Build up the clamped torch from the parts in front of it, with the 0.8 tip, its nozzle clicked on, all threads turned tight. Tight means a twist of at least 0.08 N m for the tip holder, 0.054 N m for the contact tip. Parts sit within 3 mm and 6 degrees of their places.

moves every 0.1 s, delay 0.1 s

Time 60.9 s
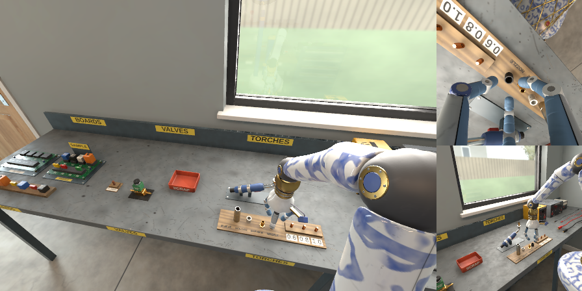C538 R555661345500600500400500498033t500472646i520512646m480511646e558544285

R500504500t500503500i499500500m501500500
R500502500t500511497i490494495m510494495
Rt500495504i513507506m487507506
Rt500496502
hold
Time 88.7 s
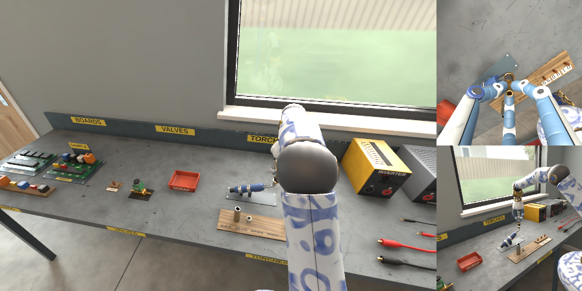C538 R562632379500600500506500400009t500489646i511506647m489507646e537555303

R500500499t500498500i501500500m499500500
Rt500498500i501501500m499501500
Rt500498500i502501500m498501500
Rt500495500i504503500m496502500
hold
Rt500497500
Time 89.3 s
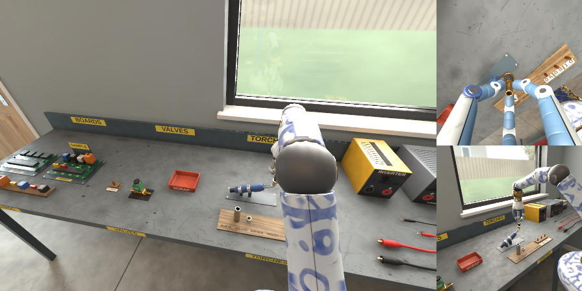C538 R562632378499600500505500400020t500482647i515509647m485509646e537555303

hold
R500500500500497500500
R500500500500477500500
R500499500500456500500
R501499500500446500500
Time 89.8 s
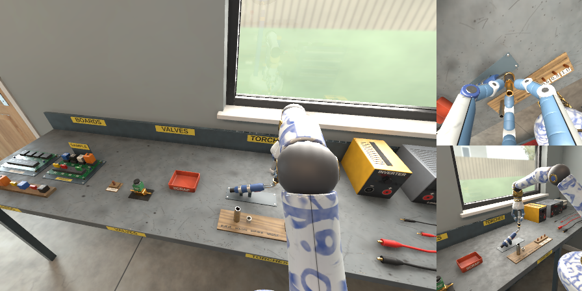C538 R562632378500600500538500407021t500482647i516509647m484509646e539555303

R501500500500444501500
R500500500500444501500
R500499500500444501500
R500500500500444501500
R501500500500444501500
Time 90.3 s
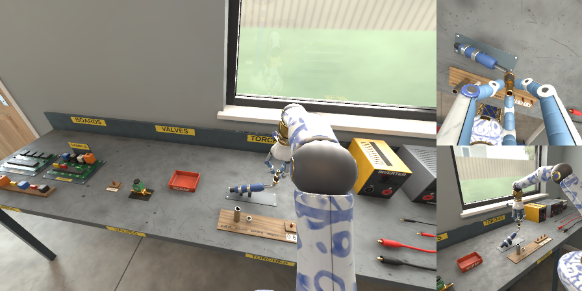C538 R562632379500600500599500486021t500482647i516509647m484509646e544554302

R501500500500444501500
R500500500500444501500
R499500500500444501500
R500499500500444500500
R500499500501444500500
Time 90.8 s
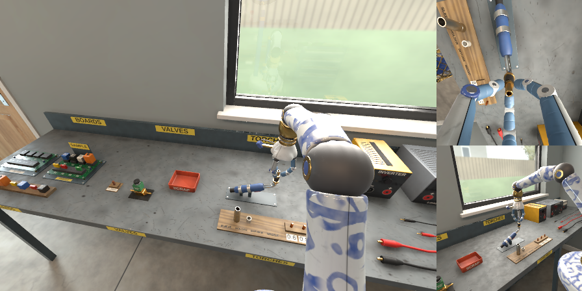C538 R562632379500600500553500585021t500482647i516509647m484509646e550553301

R500500500500444501500
R500500499500444501500
R500500500500444501500
R500499500500445500500
R500500500500444500500
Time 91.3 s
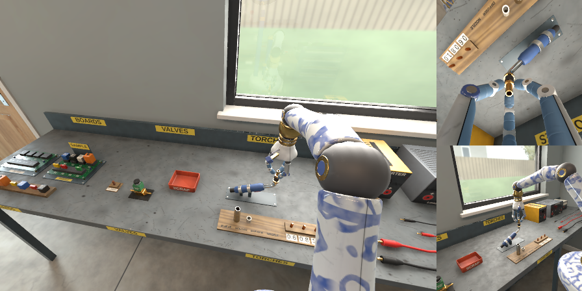C538 R562632379500600500462500593021t500482647i516509647m484509647e555553300

R500500500500444501500
R500500500500444501500
R501500500500444501500
R500500500500445500500
R500499500501444500500
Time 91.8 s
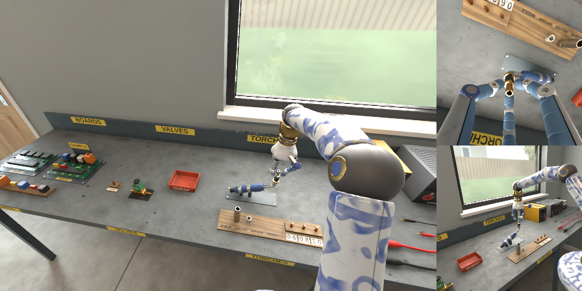C538 R562632379500600499401500514021t500482647i516509647m484509647e560554300

R500499500501444501500
R500500500500443501500
R500500500500444500500t500503500i497498500m502499500
R500500499501445500500t500506500i495497500m504498500
R500500499501448501500
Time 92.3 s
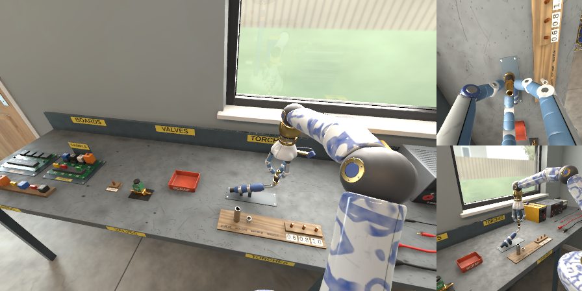C538 R562632378500600500446500416015t500485647i513507647m486508647e566556299

R500500500500467501500t500506500i495497500m504498500
R500499501500488500500t500501500i495497500m504497500
Ri499499499m504497500
Rt500503498i496497497m503498498
R500501500500505500500t500508497i492495495m506497496
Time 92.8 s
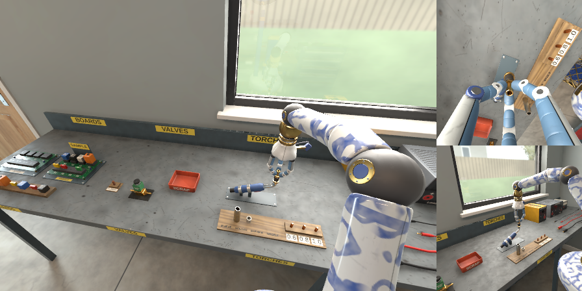C538 R562632379500600500464500407010t500488647i511506647m489506647e568556299

R500500500500524500500t500508496i490494494m507496495
R500500500500544500500t500507497i490495495
R500500500499554500500t500507497i490495495m507495496
R500499500499556500500t500508496i489495494m508494495
R499500500499556499500i488494494m509493495
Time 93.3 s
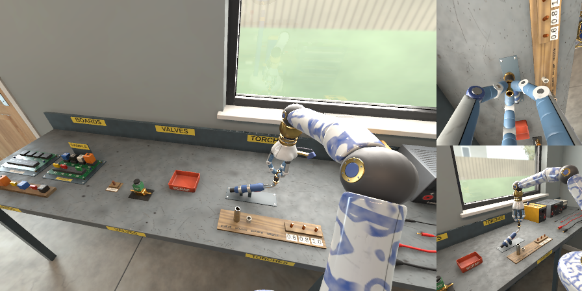C538 R562632379499600500406499467008t500489647i511506647m490507646e563555300

R499500500500556499500t500509496i487493493m509493494
R499500500500556499500i487494493
R500500500500556500500m509494495
R500500500499556500500
R500500500499556500500
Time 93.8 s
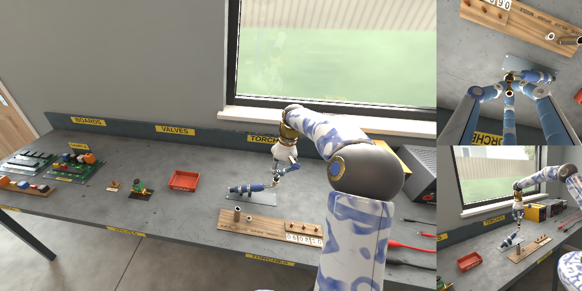C538 R562632378499600500424500565008t500489647i511505647m490506646e557554300

R500500501500556499500
R500500500500556499500
R500500500500555500500
R500500501500556500500
R500500501500557499500
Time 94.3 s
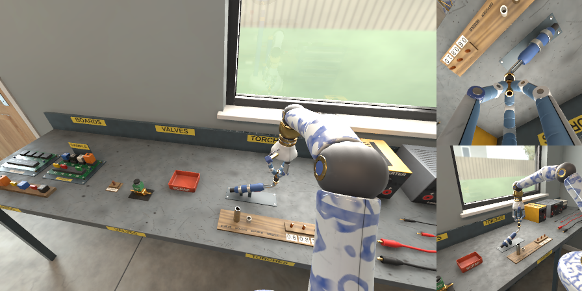C538 R562632379500600500518500598008t500489647i511505647m490506646e552553300

R500500501500557499500
R500500500500556500500e494501501
R500500500500556500500
R501500500500556499500
R501500500500556499500
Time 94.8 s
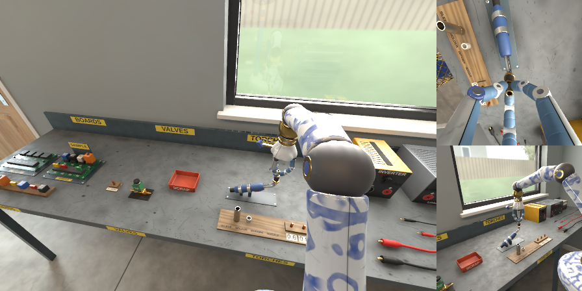C538 R562632378500600500594500534008t500489647i510505647m489506646e548553301

R501500500500556500500
R501500500500556500500
R500500500500556499500
R500500500500556499500
R500500500500556499500
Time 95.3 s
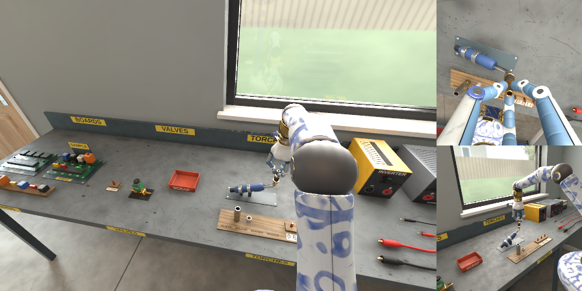C538 R562632379500600500583500444008t500489647i510505647m489506646e542554302

R500500500500557499500t500510495m509493494
R500500500500556499500
R500500500500552500500t500507497i491496496m507494496
R500500499500533500500t500502499i497498499m503498499
Rt500499500i501500500m500501500
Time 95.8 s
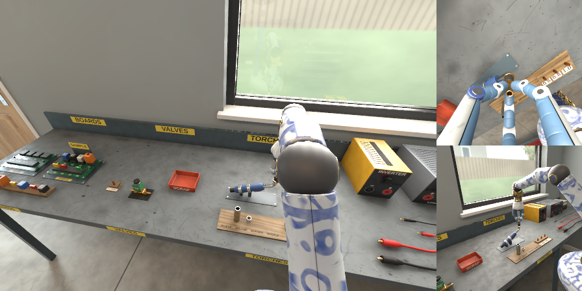C538 R562632378500600500505500400009t500488647i511506647m489506647e537555303

R500500500t500499500m499501500
R500500500500500500500t500498500i501501500m498501500
Rt500498500i502501500m498501500
Rt500494499i505503499m495503499
Rt500493499i506504499m494503500
Rm496502500
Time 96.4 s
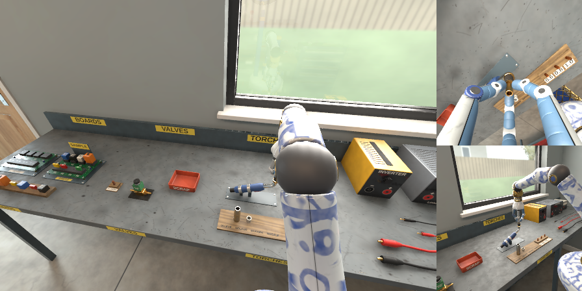C538 R562632378500600500505500400020t500482647i515508646m484509646e537555303

Rt500497500
hold
Rm499500500
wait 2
R500501500500478500500
R500501500500456500500
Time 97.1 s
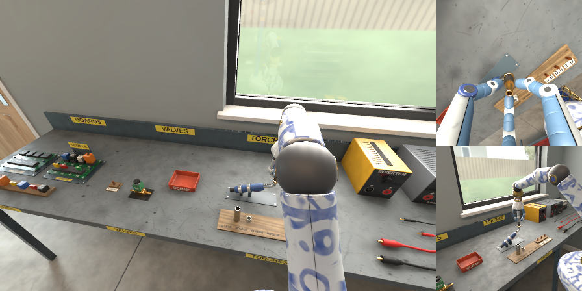C538 R562632379500600500518500402026t500479647i518510646m482510646e538555303

R501501500500448500500
R501501500500446501500
R500501500500446501500
R500500500500447500500
R500501500500446500500
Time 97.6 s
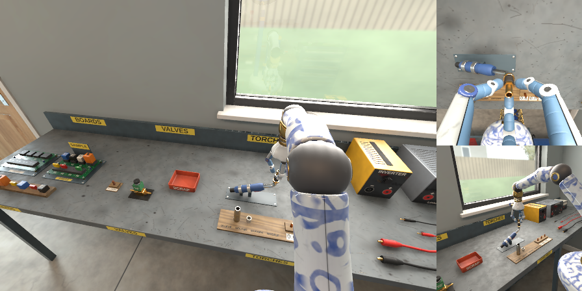C538 R562633379500600500592500460026t500479647i518510646m482510646e543554302

R500501500500446501500
R500501500500446501500
R500501499500446501500
R500501500500447500500
R501501500500447500500
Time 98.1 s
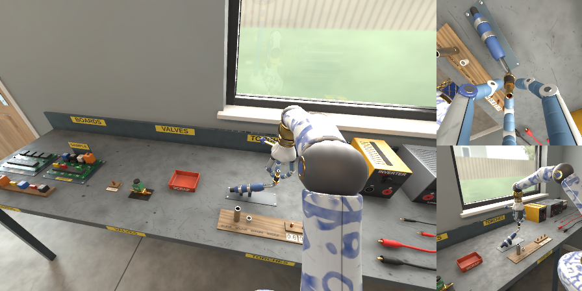C538 R562633379500600500583500556026t500479647i518510646m482510646e548553301

R500501500500446501500
R500501500500446501500
R500501500500446501500
R500501500500447500500
R500501500500447500500
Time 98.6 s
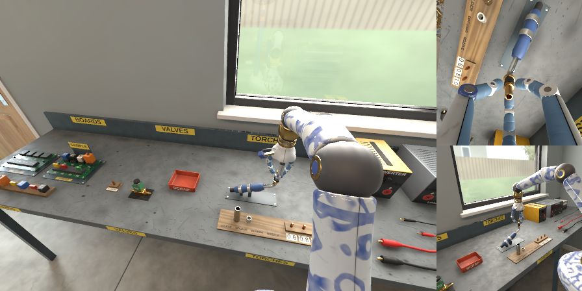C538 R562634379500600500497500600026t500479647i518510646m482510646e553553301

R500501500500447501500t500503500i498499500m502499500
R500501500500447501500t500505500i496498500m504498500
R500501500500450500500t500505500
R500501499500469500500t500505500i496498500m504498500
R500500500500489500500t500505500i496498500m504498500
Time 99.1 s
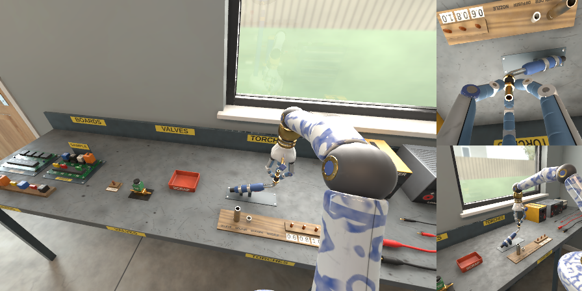C538 R562635378500600500422500562017t500484647i515508646m485508646e558554300

Rt500499500i496498500m504498500
R500500500t500499500i499500500m504498500
Rt500506497i494497497m505497497
Rt500514494i485492491m514492491
R500500500500504500500t500516493i482490489m517490489
R500500500500522500500t500514493
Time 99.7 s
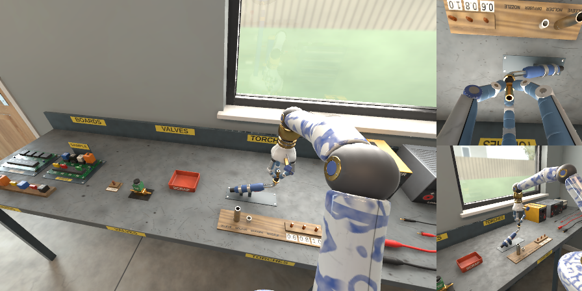C538 R562635378500600500421500562012t500486646i513507646m488507646e558554300

R500500500500541500500
R499501500500550500500t500514493i482490489m517490489
R500503500499552500500t500512494i486492492m513493492
R500503500499553499500t500513493i486492491m514492491
R500503500499554499500t500514493i485491490m515492490
